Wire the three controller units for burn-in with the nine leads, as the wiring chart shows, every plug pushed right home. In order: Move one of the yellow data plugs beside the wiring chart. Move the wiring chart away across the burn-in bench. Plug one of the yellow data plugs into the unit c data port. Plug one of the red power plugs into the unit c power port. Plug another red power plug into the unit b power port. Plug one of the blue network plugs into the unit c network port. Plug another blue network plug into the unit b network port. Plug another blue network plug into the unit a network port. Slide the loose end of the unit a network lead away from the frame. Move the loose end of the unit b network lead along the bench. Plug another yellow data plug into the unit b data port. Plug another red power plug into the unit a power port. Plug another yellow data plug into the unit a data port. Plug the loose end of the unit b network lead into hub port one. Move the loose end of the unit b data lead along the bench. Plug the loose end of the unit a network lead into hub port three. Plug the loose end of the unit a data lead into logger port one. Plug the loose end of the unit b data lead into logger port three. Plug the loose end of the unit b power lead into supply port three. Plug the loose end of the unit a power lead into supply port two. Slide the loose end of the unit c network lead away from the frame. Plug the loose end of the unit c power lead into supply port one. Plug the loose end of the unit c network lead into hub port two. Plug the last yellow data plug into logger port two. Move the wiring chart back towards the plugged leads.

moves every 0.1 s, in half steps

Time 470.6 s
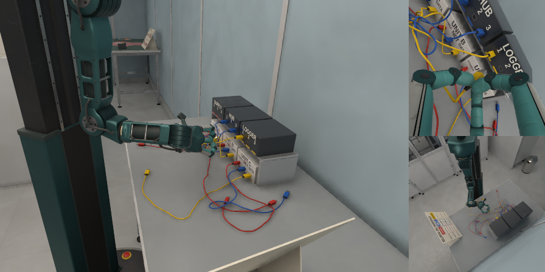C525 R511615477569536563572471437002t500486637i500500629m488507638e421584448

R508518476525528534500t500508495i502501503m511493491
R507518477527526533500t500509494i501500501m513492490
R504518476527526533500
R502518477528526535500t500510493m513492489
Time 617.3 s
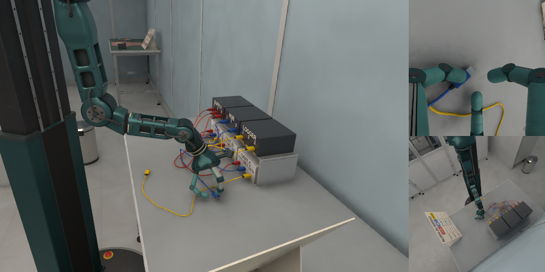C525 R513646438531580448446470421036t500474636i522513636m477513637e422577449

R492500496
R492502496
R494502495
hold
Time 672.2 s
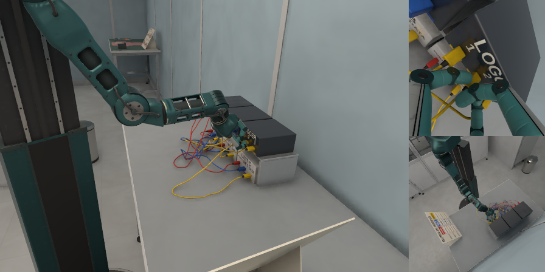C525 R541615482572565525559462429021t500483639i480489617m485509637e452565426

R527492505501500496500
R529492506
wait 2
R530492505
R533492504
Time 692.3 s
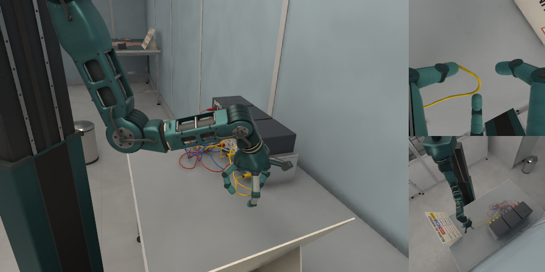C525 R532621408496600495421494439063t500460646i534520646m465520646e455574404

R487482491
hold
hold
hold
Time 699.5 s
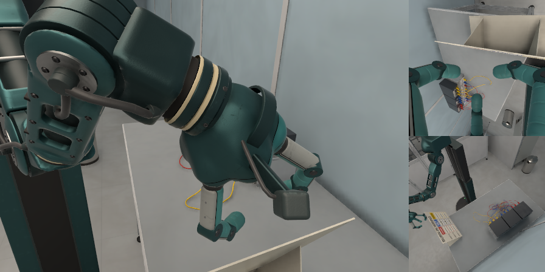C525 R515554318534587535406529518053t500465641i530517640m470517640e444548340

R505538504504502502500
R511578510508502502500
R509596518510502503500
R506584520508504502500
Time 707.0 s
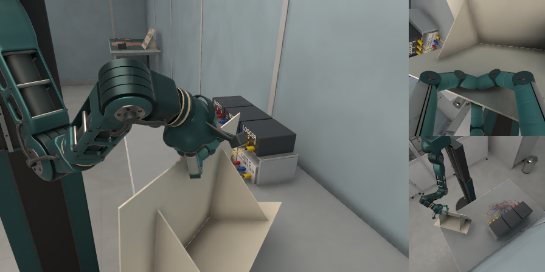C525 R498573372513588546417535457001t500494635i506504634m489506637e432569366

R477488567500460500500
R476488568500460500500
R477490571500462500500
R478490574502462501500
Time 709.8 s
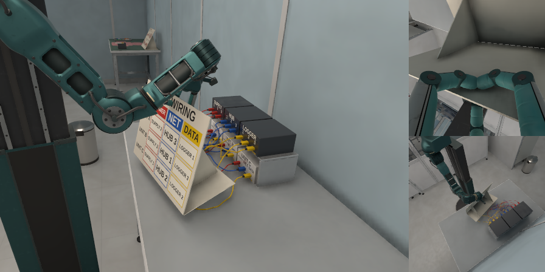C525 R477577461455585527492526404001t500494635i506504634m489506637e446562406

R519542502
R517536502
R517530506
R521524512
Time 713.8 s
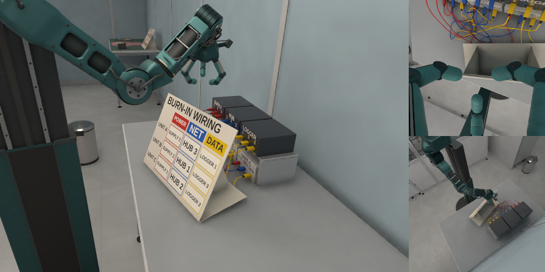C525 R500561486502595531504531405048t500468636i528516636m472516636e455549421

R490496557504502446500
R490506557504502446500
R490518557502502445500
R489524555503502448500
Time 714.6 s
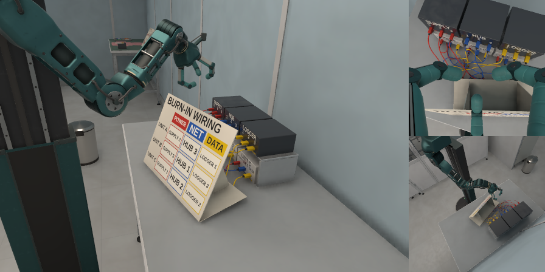C525 R498564501547582534517529406048t500468636i528516636m472516636e437560425

R500498500t500498502i502501504m497502504
R491482496t500494509i507504512m493504512
R486464489t500486516i509505514m489506515
R483454485t500483513i514508512m486508512
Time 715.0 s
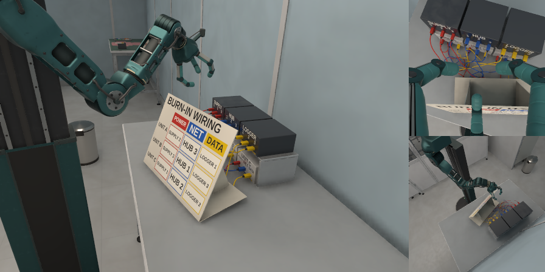C525 R497560499547582534517529406068t500458649i536521649m463521649e437559425

R485454484t500484507i513507506m488507505
R485456486
R486456487m496502500
R484454488
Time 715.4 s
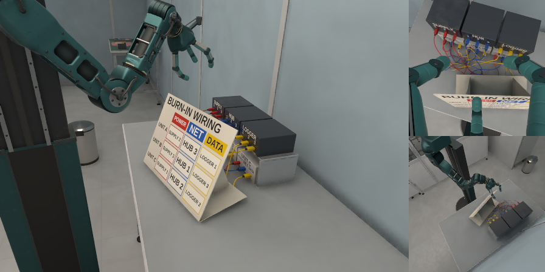C525 R494550496547582534517529406091t500446652i547527653m453527652e439557427

R484458488
R491474491
R497490496
hold
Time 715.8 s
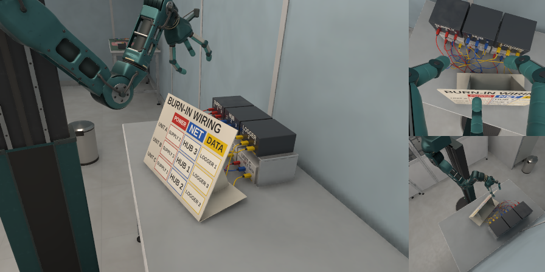C525 R492546495547582534517529406092t500446652i547527652m453527652e440555429

hold
hold
hold
R499500502
hold
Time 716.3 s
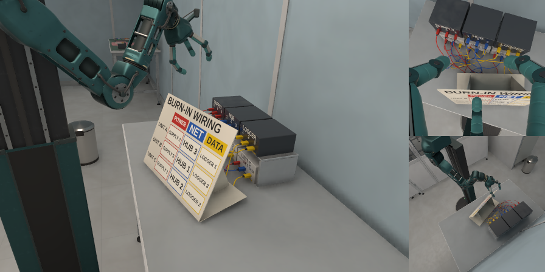C525 R492546495547582534517529406092t500446652i547527652m453527652e440555429

hold
hold
hold
hold
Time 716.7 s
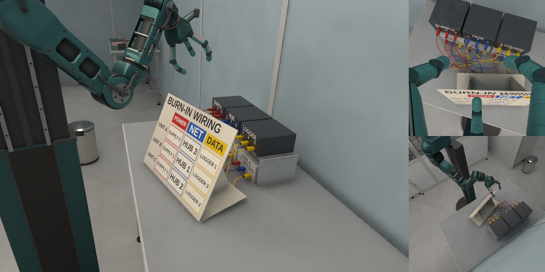C525 R492546495547582534517529406092t500446652i547527652m453527652e440555429

hold
hold
hold
hold
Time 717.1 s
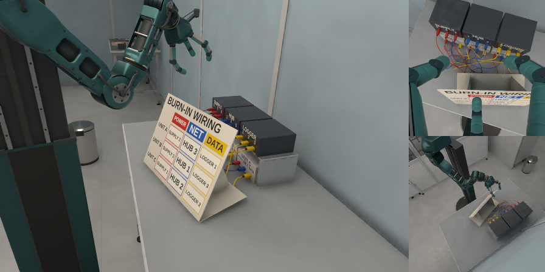C525 R492546495547582534517529406092t500446652i547527652m453527652e440555429

done
